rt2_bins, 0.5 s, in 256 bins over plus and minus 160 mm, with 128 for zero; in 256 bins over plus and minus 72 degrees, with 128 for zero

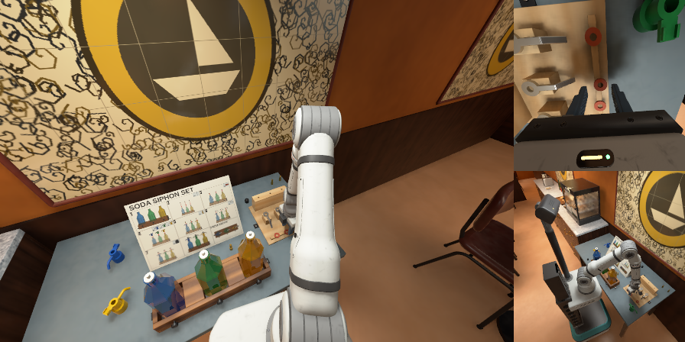R 449 -154 793, 1 0 -100, -99 -16 -1, 42. Base. Camera 5 126 1578, 73 -21 -65, -28 -96 0

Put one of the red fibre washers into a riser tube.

0 126 127 109 128 128 128 158 128 128 128
